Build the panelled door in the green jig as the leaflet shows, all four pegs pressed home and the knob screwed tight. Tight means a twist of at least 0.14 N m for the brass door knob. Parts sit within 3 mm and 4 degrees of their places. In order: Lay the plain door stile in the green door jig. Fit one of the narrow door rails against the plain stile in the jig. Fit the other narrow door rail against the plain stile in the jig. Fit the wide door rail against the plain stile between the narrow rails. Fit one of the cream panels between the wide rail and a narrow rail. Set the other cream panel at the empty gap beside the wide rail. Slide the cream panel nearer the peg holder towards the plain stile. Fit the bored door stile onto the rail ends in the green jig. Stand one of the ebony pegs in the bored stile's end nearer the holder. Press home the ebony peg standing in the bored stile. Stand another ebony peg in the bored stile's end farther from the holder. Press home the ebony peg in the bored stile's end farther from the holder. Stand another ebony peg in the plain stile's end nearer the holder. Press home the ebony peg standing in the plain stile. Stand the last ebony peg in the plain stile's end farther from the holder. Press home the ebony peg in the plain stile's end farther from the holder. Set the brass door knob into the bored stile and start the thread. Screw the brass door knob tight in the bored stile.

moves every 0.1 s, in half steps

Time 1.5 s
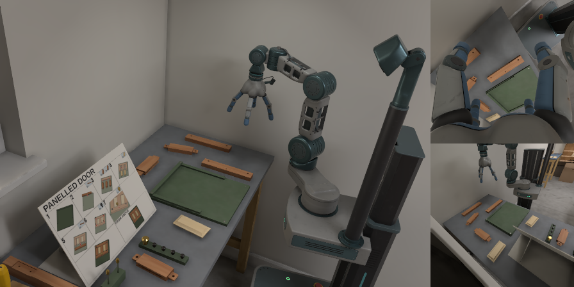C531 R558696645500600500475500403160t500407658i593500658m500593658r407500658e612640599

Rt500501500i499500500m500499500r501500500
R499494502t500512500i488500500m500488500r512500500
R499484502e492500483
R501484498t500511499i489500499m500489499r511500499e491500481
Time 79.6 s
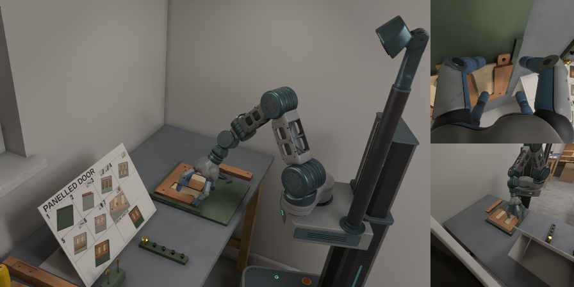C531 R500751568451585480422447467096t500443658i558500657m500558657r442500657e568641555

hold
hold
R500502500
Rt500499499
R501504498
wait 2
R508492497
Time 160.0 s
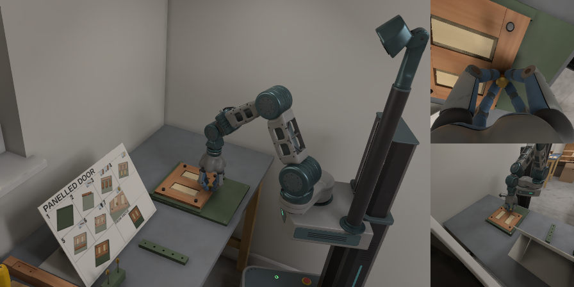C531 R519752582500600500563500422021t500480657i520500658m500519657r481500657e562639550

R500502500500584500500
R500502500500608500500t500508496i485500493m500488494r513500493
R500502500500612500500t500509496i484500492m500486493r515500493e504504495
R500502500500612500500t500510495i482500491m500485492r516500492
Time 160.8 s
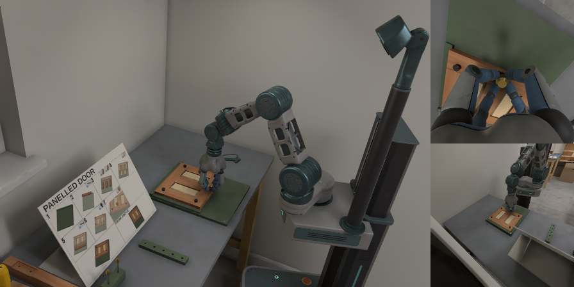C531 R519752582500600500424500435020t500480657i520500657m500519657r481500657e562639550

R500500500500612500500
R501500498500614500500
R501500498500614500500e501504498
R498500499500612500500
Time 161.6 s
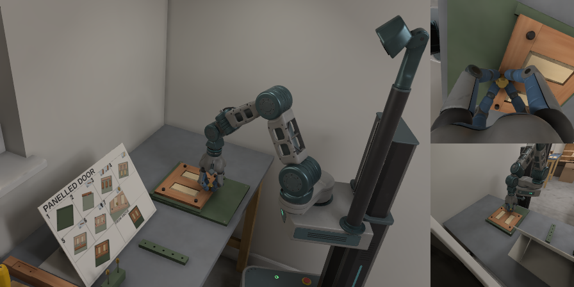C531 R520752582500600500443500582020t500480656i520500657m500519657r481500657e562639550

R499500497500612500500e502504496
R499500497499612502500
R499500497499612502500
R498500499500612500500
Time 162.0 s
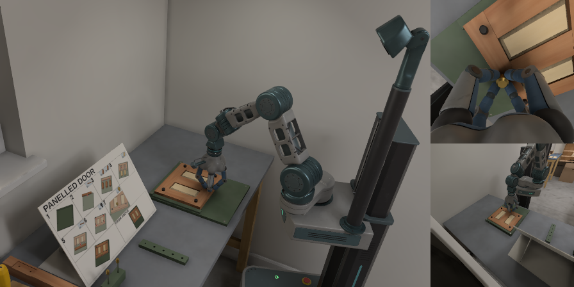C531 R520752582500600500523500597020t500480656i520500657m500519657r481500657e562639550

R498500499500612500500
R498500499500612500500
R498500499500612500500e502506496
R498500499500612500500
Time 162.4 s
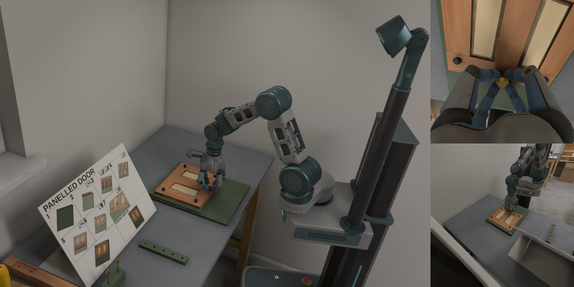C531 R520753582501600500587499549020t500480656i520500657m500519657r481500657e562639550

R498500499501612503500t500508497i486499494m500487494r513499494
R498500499500612500500t500503499i494500498m500495498r505500498
R498500499500606500500t500499500i501500500m500501500r499500500
R498500499500570500500t500497500i503500500m500503500r497500500
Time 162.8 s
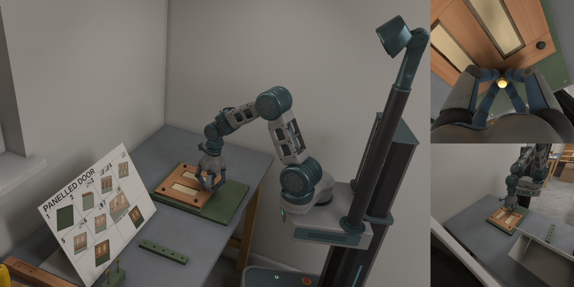C531 R519752582500600500595500470022t500479657i521500658m500520657r480500657e562639550

R500498500500522500500t500496500i503500500m500504500r496500500
R500498500500464500500
R500500500500416500500t500499500
R500500500500392500500i502500499m500502500r498500500
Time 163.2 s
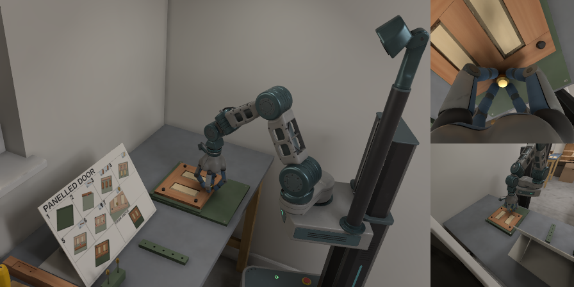C531 R519752582500600500599500488029t500475657i524500658m500524657r476500657e562639550

R500500500500388500500r498500500
R502500501500388500500t500499500e504504495
R502500501500388500500i501500500m500501500
R500500500500388500500r499500500
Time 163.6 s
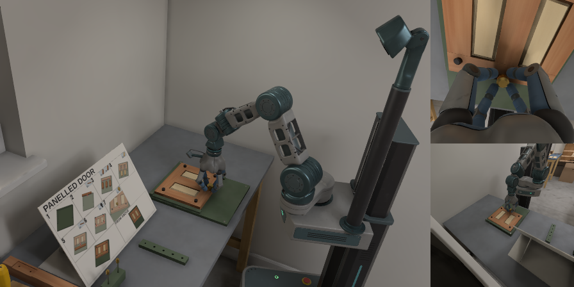C531 R520752582500600500576500565031t500475657i525500657m500525657r475500657e562639549

R499500502500388500500
R499500502498388499500
R500498500498388499500
R500500500500388500500e501504498
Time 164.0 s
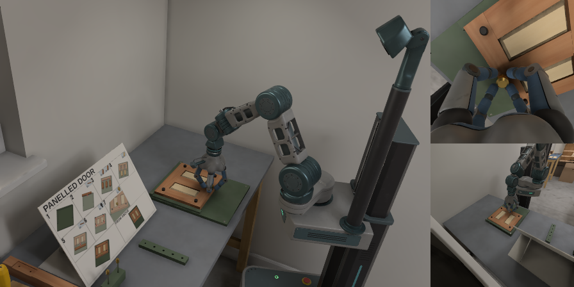C531 R519752582500600500503500600032t500475657i526500657m500526657r474500657e562639550

R500500500500388500500
R501500498500388500500
R500500500500388500500
R500500500500388500500
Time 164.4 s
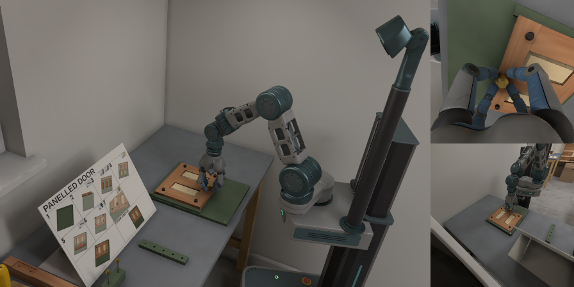C531 R519752582500600500428500569032t500475657i526500657m500526657r474500657e562639550

R500500500500388500500e501504498
R500500500500388500500
R500500500500388500500
R499500502500388500500
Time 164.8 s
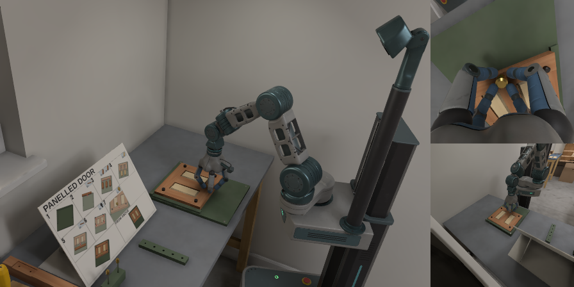C531 R519752582500600500400500493032t500475657i526500657m500526657r474500657e562639550

R500500500501388498500
R501500498500388500500
R500500500500388500500e501504498
R499500502500388500500
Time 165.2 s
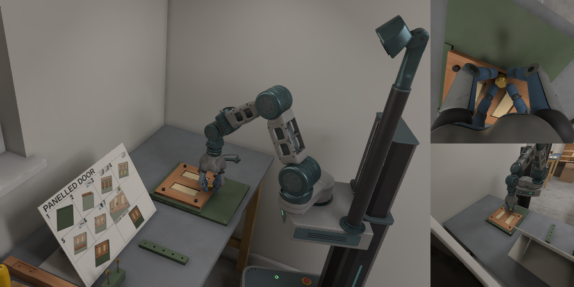C531 R519752582500600500438500421032t500475657i526500657m500526657r474500657e562639550

R502500501500388500500
R500500500500388500500
R500500500500388500500t500503500i496500500m500496500r505500500
R500500500500388500500t500504500m500495500
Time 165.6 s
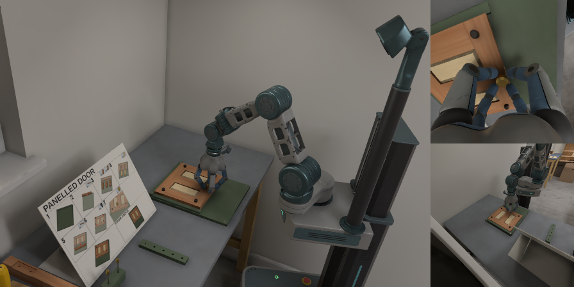C531 R519752582500600500517500401031t500475657i525500657m500525657r475500657e562639550

R500500500500392500500i495500500r505500500e502506496
R500500500500428500500t500504500i495500500m500495500r505500500
Rt500504500i501500500m500495500r505500500
Rt500499500i501500500m500495500r501500500
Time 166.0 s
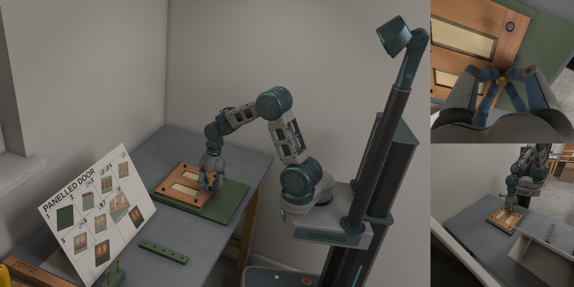C531 R519752582500600500564500423023t500478658i522500658m500520658r479500658e562639550

R500500500t500502499i495500498m500496498r505500498
Rt500506496i488500495m500490494r511500494
R500502500t500509496i486500494m500489493r513500493
R500502500500504500500i488500495m500489494r512500494
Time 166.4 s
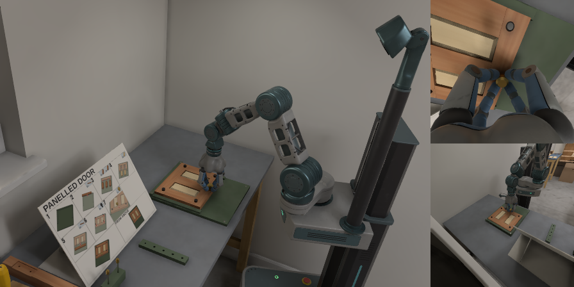C531 R519752582500600500564500423021t500479657i521500657m500519657r481500657e562639550

R500502500502540501500
R500502500500584500500i488500495
R500502500500608500500t500508497i487500495m500488495r513500494
R500502500500614500500t500509496i485500493m500486493r514500493
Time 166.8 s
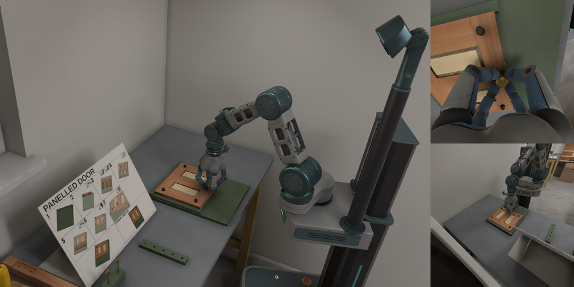C531 R519752582500600500507500400021t500479657i520500657m500519657r481500657e562639550

R500502500500612500500t500510496i484500493m500485493r516500492
R502502501500612500500i484500492m500485492
R502502501500612500500
R500502500500612500500t500510495
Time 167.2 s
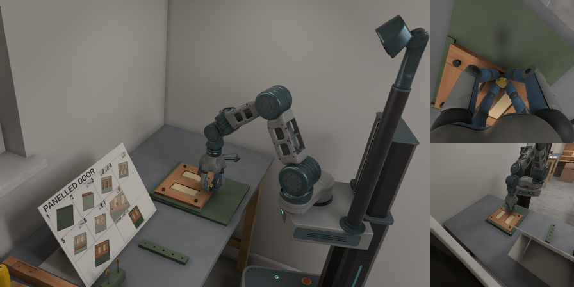C531 R519752582500600501431500427020t500479657i520500657m500519657r481500657e562639550

R500502500500612500500e501504498
R501502498500614500500
R501500498500614500500
R500500500499612502500
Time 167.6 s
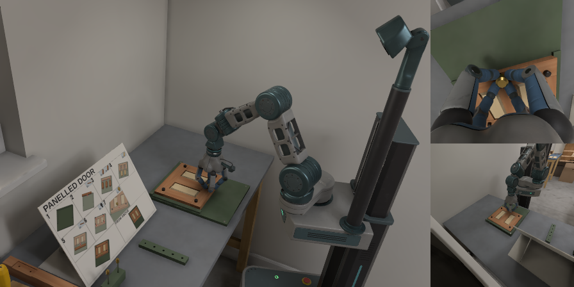C531 R519753582500600501400500503020t500479657i520500657m500519657r481500657e562639550

R501502498499612502500
R501500498500612500500
R499500497498612499500e501506498
R499500497500612500500
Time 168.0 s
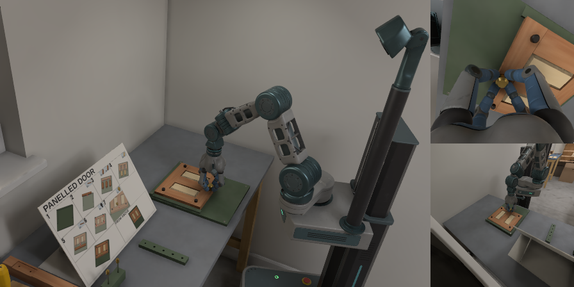C531 R520753583500600500435500576020t500479657i520500657m500519657r481500657e562639550

R499500497500612500500
R499500497500612500500
R499500497499612502500
R497500497500612500500
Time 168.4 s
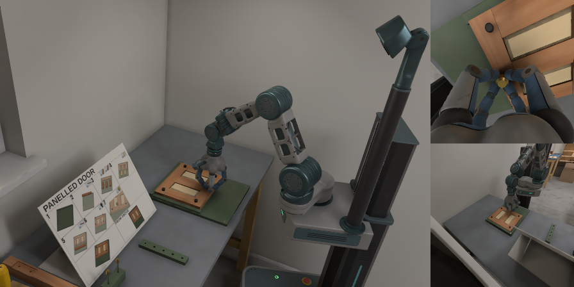C531 R520753583500600500513500599020t500479656i520500657m500519657r481500657e562639550

R497500497500610500500i484499492m499485492r517499491
R497500497500610500500
R499500497500612500500e504504495
R498500499500612500500
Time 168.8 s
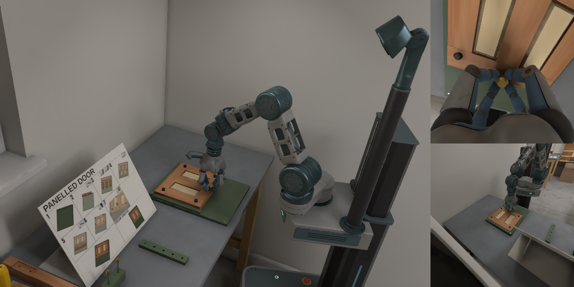C531 R520753582500600500582500558020t500479656i520500657m500519657r481500657e562639550

R498500499502612501500
R498500499502612501500t500508497i487499494m499488494r513499494
R498500499500612500500t500503499i495500498m500495498r505500498
R498500499499608502500t500499500i501500500m500501500r499500500
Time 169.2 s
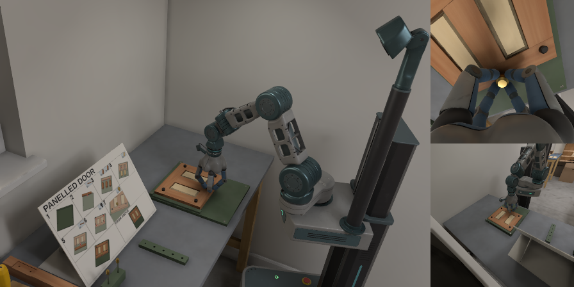C531 R520753582500600500598500479022t500479657i521500657m500520657r480500657e562639550

R498500499500570500500t500497500i503500500m500503500r497500500
R498498499500522500500t500497500i503500500m500503500r497500500
R500500500500464500500
R502500501500416500500t500500499
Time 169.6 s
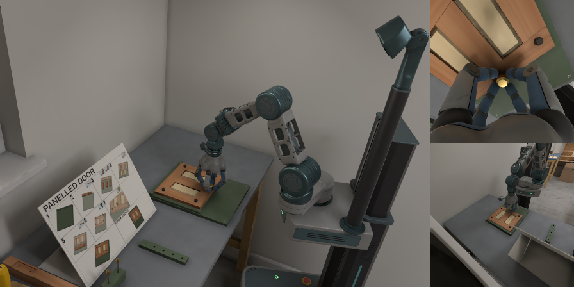C531 R519753582500600500598500478028t500476657i524500657m500523657r478500657e562639550

R500500500500392500500t500500499i501500500m500502500r498500500e502506496
R499500502500388500500t500499500m500502500r497500500
R502500501500388500500i501500500m500502500
R499500502500388500500i501500500m500502500
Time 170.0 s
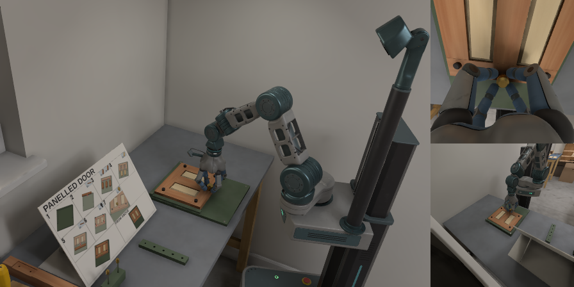C531 R519753582500600500582500557030t500475657i525500658m500525657r475500658e562639549

R500498500500388500500t500499501
R500498500500388500500
R500500500500388500500
R500502500500388500500e501504498
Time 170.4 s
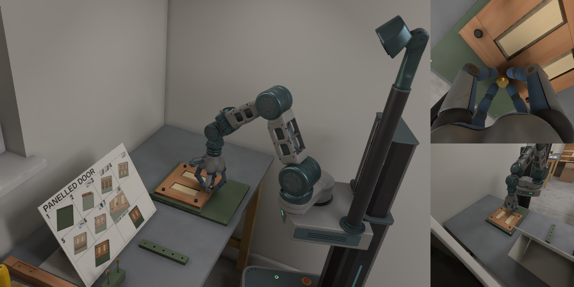C531 R519752582500600500513500599032t500474657i526500658m500526657r475500658e562639550

R500500500500388500500
R501500498500388500500
R499500502500388500500
R499500502501388498500
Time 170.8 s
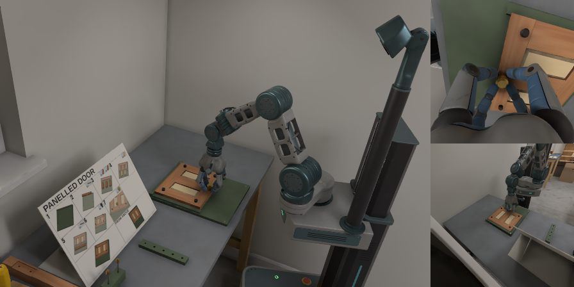C531 R519752582500600500435500576032t500474657i526500658m500526657r474500658e562639550

R500500500501388498500
R501500498500388500500e501506498
R500500500500388500500
R502500501500388500500
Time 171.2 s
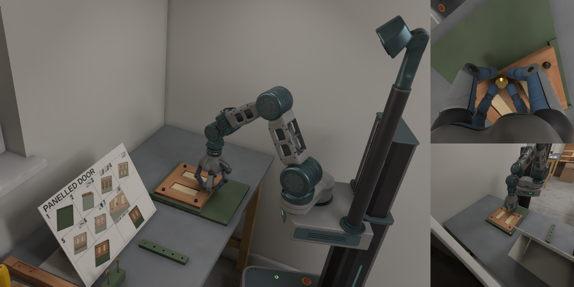C531 R519752582500600500400500503032t500474657i526500658m500526657r474500658e562639549

R499500502500388500500
R500500500500388500500
R501500498501388498500
R500500500501388498500e499502497
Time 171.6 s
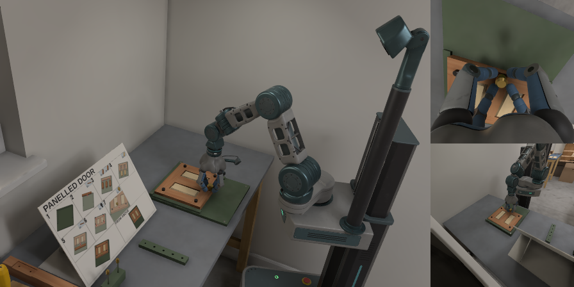C531 R519752582500600500430500428032t500474657i526500658m500526657r474500658e562639550

R499500502500388500500
R500500500500388500500
R500500500500388500500
R500500500500388500500t500505500i495500500m500496500r505500500e504502495
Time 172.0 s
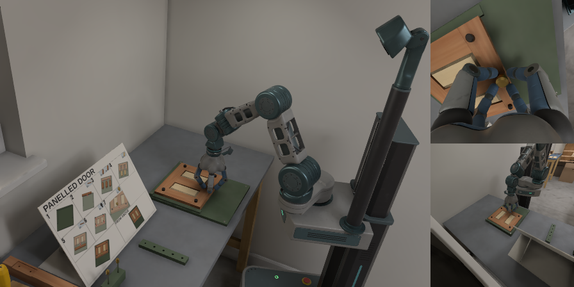C531 R519753582500600500506500400032t500474657i526500658m500526657r475500658e562639550

R500498500500388500500
R503498499500392500500t500505500i495500500m500496500r505500500
R500500500500428500500t500500499i495500500m500495500r505500500
Rt500499500i500500499r501500500
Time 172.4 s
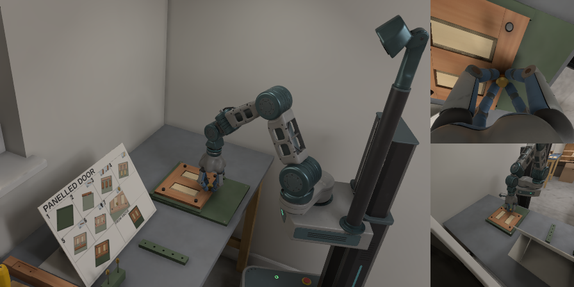C531 R519752582500600500564500423024t500478657i521500658m500521657r479500658e562639550

R500500500500496500500t500501500i498500499m500499500r502500499
Rt500506498i492500496m500494497r508500496
Rt500510496i485500493m500489494r514500493
R500502500i486500494r513500494
R500502500500506500500
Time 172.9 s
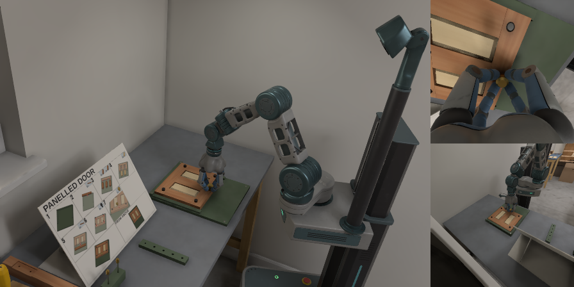C531 R519753582500600500564500423021t500480657i521500657m500520657r481500657e562639550

R500502500500542500500
R500502500500584500500
R500502500500608500500t500508496i486500493m500488494r513500493
R500502500500612500500t500510496i484500493m500487494r515500493
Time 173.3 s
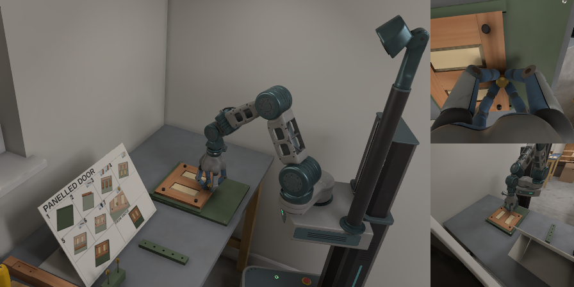C531 R519753582500600500518500402021t500480657i520500657m500520657r481500657e562639550

R500502500500612500500t500511495i482500491m500485492r516500491
R500502500500612500500r516500492e501506498
R501502498500612500500
R501502498500614500500i483501492r516501492
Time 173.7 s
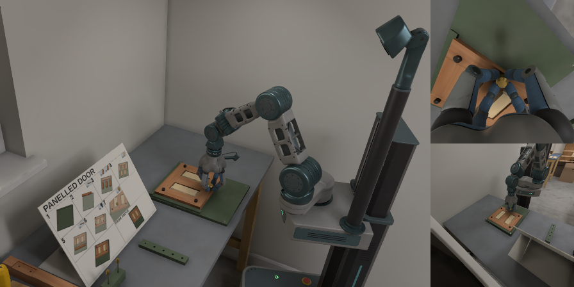C531 R519753582500600500439500421020t500480657i520500657m500519656r481500657e562639550

R500502500500612500500
R500502500500612500500
R501502498500612500500
R501502498499612502500
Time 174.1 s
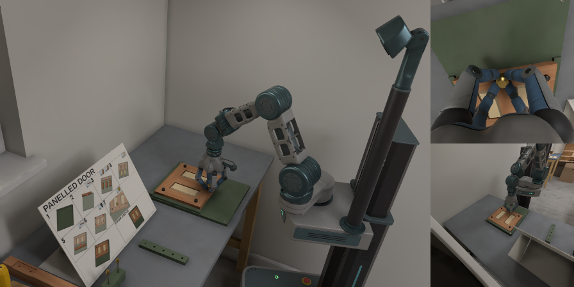C531 R519753582500600501400500492020t500480657i520500657m500519656r481500657e562639550

R499502497499612502500e503504497
R499502497498612499500
R499502497500612500500
R498502499500612500500i483501491m500486493r516501492
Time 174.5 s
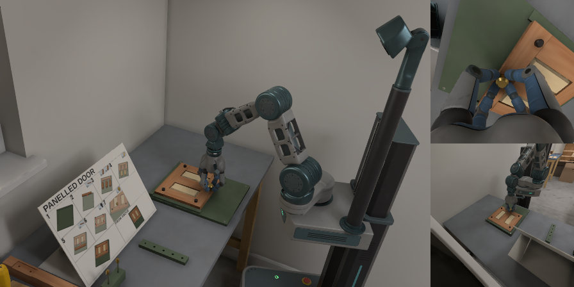C531 R520753582500600500427500569020t500480657i520500657m500519656r481500657e562639550

R499500497500612500500i483501491r516501492
R499500497499612502500i483501491r516501492
R498502499499612502500i483501491r516501492
R499500497500612500500i483501491r516501492e502506495
